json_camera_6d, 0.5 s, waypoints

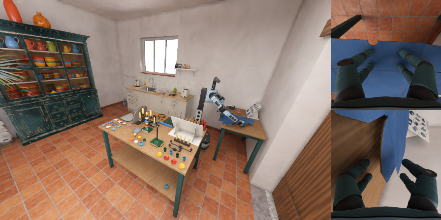R 1326 235 1865, 80 19 57, 32 -93 -15, 66, tips 19 -41 131, 19 41 131, -19 41 131, -19 -41 131. L 1137 127 2207, 22 95 24, 52 -32 79, 56, tips 18 36 131, 19 -36 131, -19 -36 131, -19 36 131. Base. Camera 958, 5 -91 -40
{"right": {"position": [1.326, 0.235, 1.865], "rotation": [-0.503, -0.302, 0.810, 0.324, -0.934, -0.148], "gripper": 0.066, "thumb": [0.019, -0.041, 0.131], "index": [0.019, 0.041, 0.131], "middle": [-0.019, 0.041, 0.131], "ring": [-0.019, -0.041, 0.131]}, "left": {"position": [1.137, 0.127, 2.207], "rotation": [-0.824, 0.046, 0.564, 0.524, -0.318, 0.790], "gripper": 0.056, "thumb": [0.018, 0.036, 0.131], "index": [0.019, -0.036, 0.131], "middle": [-0.019, -0.036, 0.131], "ring": [-0.019, 0.036, 0.131]}, "base": [0.000, 0.000, 0.000]}

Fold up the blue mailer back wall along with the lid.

{"right": {"position": [1.347, 0.218, 1.908], "rotation": [-0.502, -0.301, 0.811, 0.325, -0.935, -0.145], "gripper": 0.066, "thumb": [0.019, -0.041, 0.131], "index": [0.019, 0.042, 0.131], "middle": [-0.019, 0.041, 0.132], "ring": [-0.019, -0.041, 0.132]}, "left": {"position": [1.143, 0.105, 2.195], "rotation": [-0.804, 0.061, 0.592, 0.550, -0.306, 0.778], "gripper": 0.057, "thumb": [0.019, 0.036, 0.132], "index": [0.019, -0.037, 0.131], "middle": [-0.019, -0.037, 0.131], "ring": [-0.019, 0.036, 0.131]}, "base": [0.000, 0.000, 0.000]}
